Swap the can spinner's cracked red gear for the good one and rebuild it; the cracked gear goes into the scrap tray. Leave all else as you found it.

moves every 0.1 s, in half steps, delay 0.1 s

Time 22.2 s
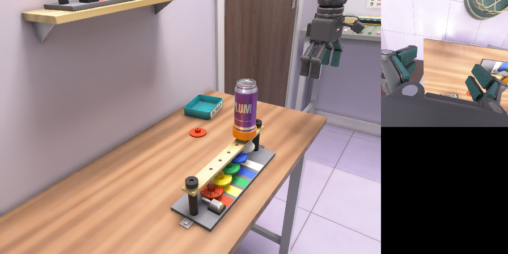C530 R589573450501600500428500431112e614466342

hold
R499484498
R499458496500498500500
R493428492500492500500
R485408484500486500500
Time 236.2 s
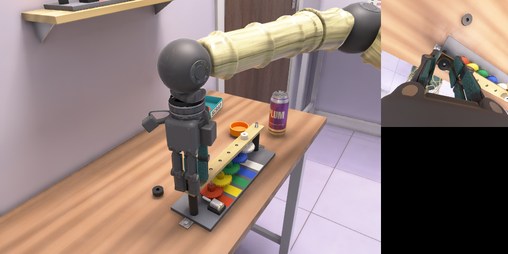C530 R495593363500600500521501598035e596541429

R500500500500410500500e492530507
R499500498500426500500
R499500498502456499500
R502500499502484499500
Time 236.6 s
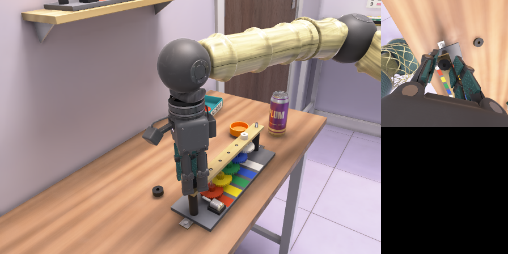C530 R495593363500600500467500595035e595545430

hold
R500500500500500500464
hold
hold
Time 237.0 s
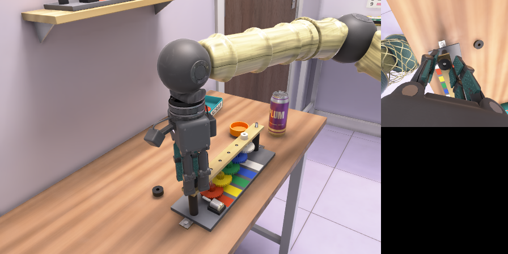C530 R495593363500600500466500594024e595545430

hold
R500500500500502500500
R500500500500522500500e501502502
R500500500500550500500
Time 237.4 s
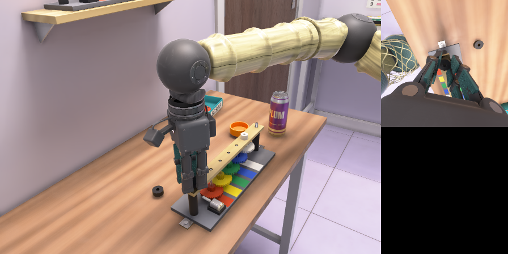C530 R495593363500600500472500596022e595545430

R500500500500574500500e507480495
R500500500500592500500
R500500500500602500500e510468492
R500500500500604500500
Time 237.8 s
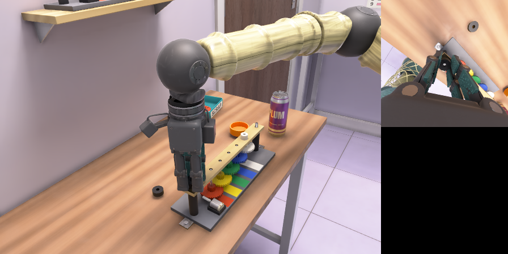C530 R495593363500600500536500593022e596539428

R501500502500604500500e512464491
R503500501500606500500e511466489
R503500501500606500500
R503500501500608500500e510458483
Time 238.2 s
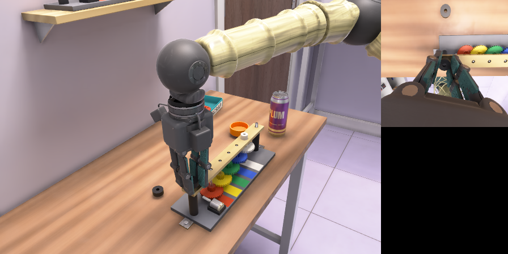C530 R495593363500600500592500540022e598531425

R503500501500608500500e510460483
R503500501500608500500e509456479
R503500501500608500500e510454477
R503500501500608500500e509454475
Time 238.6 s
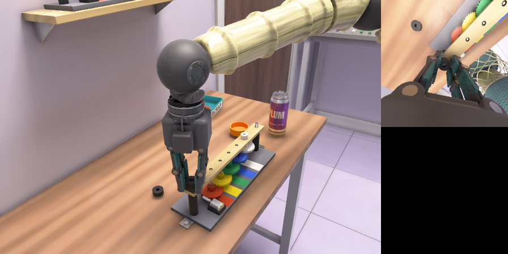C530 R495593363500600500592500461022e600522421

R503500501502608499500e508452471
R503500501502608499500
R503500501502608499500e509448464
R503500501502608499500
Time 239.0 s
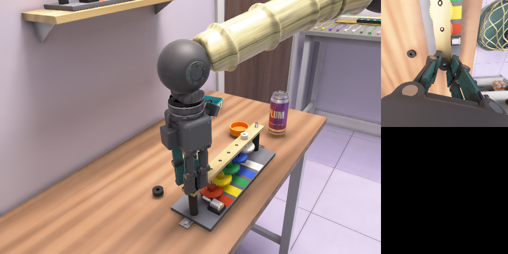C530 R495593363500600500535500406022e602511414

R503500501500608500500e506448457
R503500501502608499500e506450455
R503500501502608499500
R503500501499608498500e504446445
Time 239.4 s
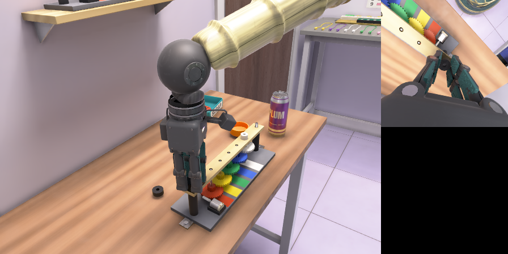C530 R495593363500600500456500410022e603500404

R503500501499608498500e503450443
R503500501500610500500e501450437
R502500499500610500500
R502500499500608500500e499452427
